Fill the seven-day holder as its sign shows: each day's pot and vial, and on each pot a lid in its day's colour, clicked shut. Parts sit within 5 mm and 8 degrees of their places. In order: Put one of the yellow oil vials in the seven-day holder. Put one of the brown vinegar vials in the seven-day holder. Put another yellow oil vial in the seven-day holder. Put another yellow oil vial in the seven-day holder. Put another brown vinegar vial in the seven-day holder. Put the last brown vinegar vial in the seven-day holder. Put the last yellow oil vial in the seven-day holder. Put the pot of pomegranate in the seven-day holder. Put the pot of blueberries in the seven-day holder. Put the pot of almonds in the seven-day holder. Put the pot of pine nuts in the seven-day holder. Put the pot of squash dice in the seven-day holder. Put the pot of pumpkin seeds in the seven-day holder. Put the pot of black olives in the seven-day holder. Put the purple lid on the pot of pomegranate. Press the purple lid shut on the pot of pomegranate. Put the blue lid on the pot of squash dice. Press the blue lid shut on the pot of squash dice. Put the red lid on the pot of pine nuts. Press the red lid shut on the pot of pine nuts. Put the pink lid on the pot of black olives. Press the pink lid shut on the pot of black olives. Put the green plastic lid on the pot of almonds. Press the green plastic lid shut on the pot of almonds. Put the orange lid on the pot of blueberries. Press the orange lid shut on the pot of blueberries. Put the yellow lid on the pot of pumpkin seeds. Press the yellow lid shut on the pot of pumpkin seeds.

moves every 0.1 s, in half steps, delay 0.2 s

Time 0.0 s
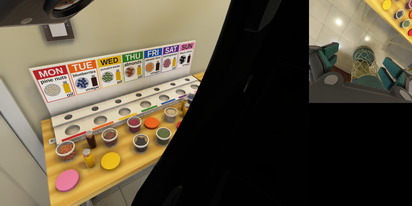C538 R509529253499600501563500578112e604421309

hold
B505500498
R500500500 B518500493
B533500487
B542499482
B545499480
B541499485
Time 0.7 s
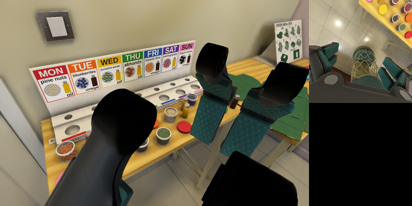C538 R500529266499600501565500576112e597421318

B529500490
B513500495
hold
hold
hold
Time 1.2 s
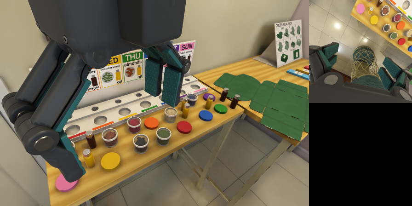C538 R493529279500600501568500573112e591421328

hold
hold
hold
R496506504
R488520513
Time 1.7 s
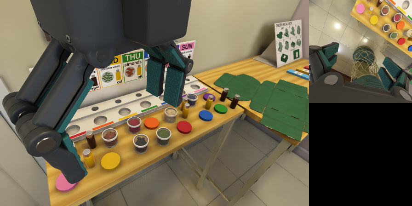C538 R493529279499600501568500573112e591421328

R476538524500502500500
R465552533501504501460
R457564542503508503460e455528505
R452572548504510504460e451532504
R449576551504510504460
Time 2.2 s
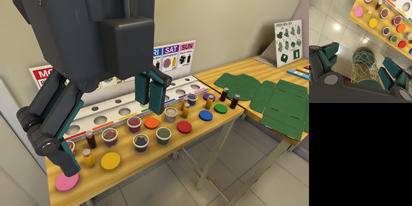C538 R487539285499600501570500572107e585424328

R449578551504510504469
R449576551506510505500
R448578552506512505500e447538496
R450578552506512505500e446542497
R449578554506512505500e446544497
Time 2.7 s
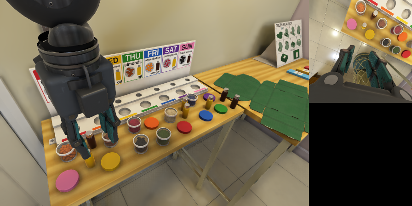C538 R473560299496600506576499565042e571434328

R449576551506512505500e447548496
R450574549506510505500
R458570543504508504500
R466564534503506505500
R480548520502504504500
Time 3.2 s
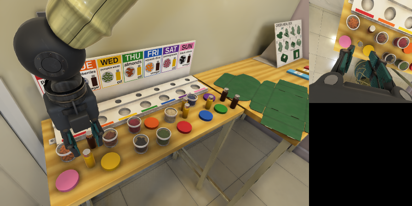C538 R459581313494599511583499556042e556447328

R490528508
R497512503501502501500
hold
hold
hold
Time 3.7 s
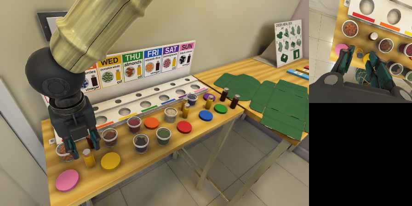C538 R455590317493599512584500554042e549455328

hold
R501508499
R500520497e490512502
R499536499e485526516
R500546500e483534525
R501544501e484532518
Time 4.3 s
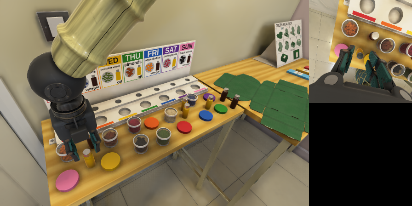C538 R455593317492599512584500554042e548456327

R500536500e486522504
R500522497e490514496
R501514499503500500479e494508497
R501508501e496506499
R500504500500500500500e497502500
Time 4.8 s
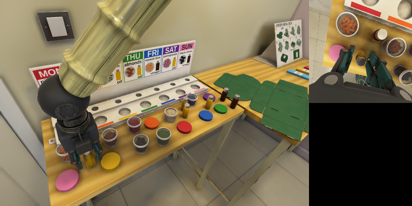C538 R455603317493599513584500554042e544463330

hold
R500502500500500500495
hold
hold
hold
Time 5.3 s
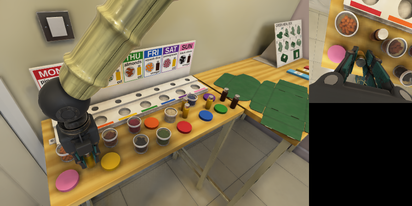C538 R455603317493599513584499554024e544463330

hold
R500488500
R499472501
R496446507
R488426516
R472420534e527482530
R458428553
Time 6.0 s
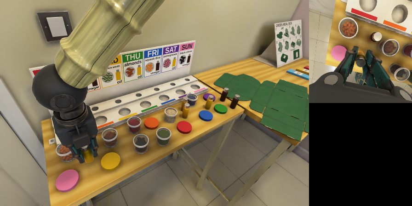C538 R454595318492599513584500554024e546460331

R445450574
R435474581e488542540
R431494586e478558539
R433510587e472566531
R434520586e469574526
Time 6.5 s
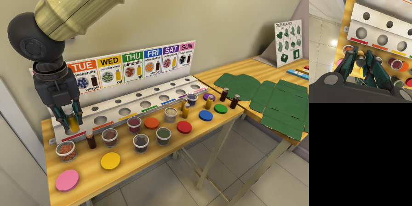C538 R440581336493599512584499553024e548462340

R434528583
R442536574
R454540558
R471536536
R487528515
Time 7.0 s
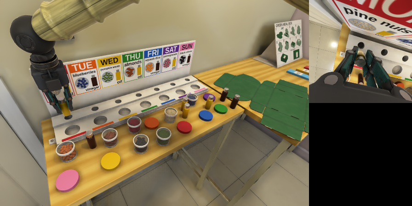C538 R423588358494599512585499553024e540484347

R496514504
R500504500
hold
hold
R501506499
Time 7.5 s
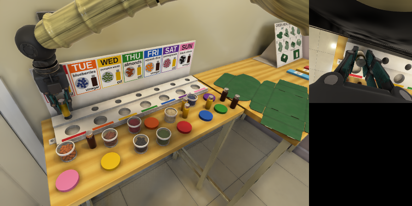C538 R420593361493599513584499554024e536492347

R504514498
R504524498
R503530500
R500530500e498522509
R499522499e499518507
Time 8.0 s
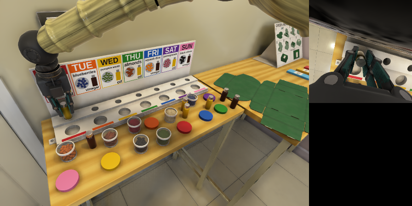C538 R421597361493599513584499554024e536493347

R500514500e499508501
R500508500500500500518
hold
hold
hold
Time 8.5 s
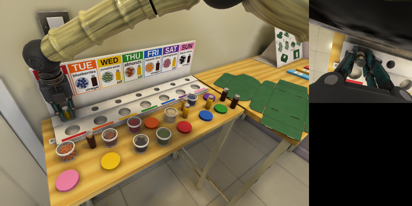C538 R421601361493599513584499553032e535496348

hold
hold
R500488500
R501472499
R505452497
R511440491500498500500
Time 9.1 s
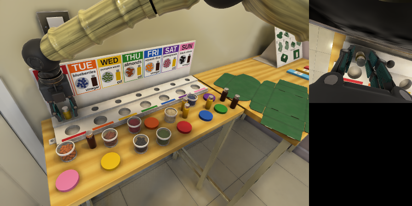C538 R421600361493599513584499554042e535496348

R523446480500484500500
R537464468500472500500
R539478465499466501500e537454525
R536486465497462500500
R535494470499462499500
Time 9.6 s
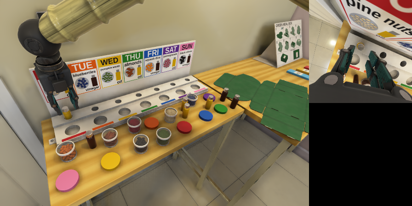C538 R428587355490599511573500568042e543480351

R532496470500462500500
R532496470499462499500
R531498471499462499500
R533500473500462500500e524490527
R532498470500462500500
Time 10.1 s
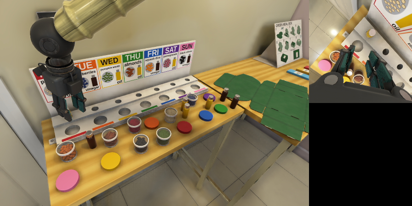C538 R437586347487599507544499590042e551474356

R534498468499464499500
R535500467499464499500
R538506467499462499500
R538510467500464500500e521500527
R528514474500474500500e513506522
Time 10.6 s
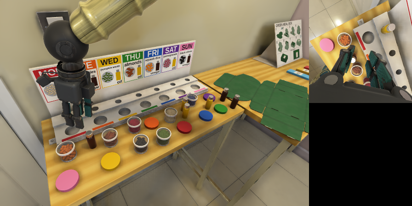C538 R446586339486599503513499599042e556471361

R518518486499484499500e505508512
R507512493
hold
hold
hold
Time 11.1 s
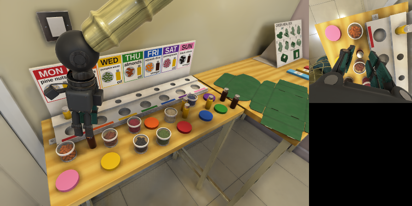C538 R451590334486599500496500600042e559472365

R499510501
R497522500501500501500
R499536499
R499546499
R500546500e486526504
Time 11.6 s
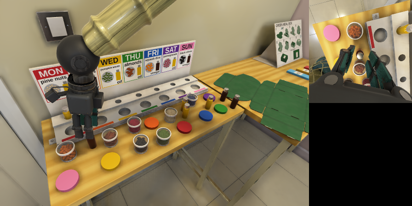C538 R451594334486599500496499600042e557474365

R500538500
R500526500
R501514499500500500479
R501508499
hold
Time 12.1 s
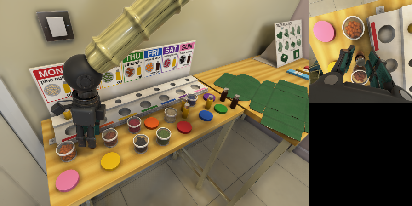C538 R451603334486599500496499600037e554479365

hold
R500492503
R499480507500502500496
R495464520500510500500
R493456534500520500500
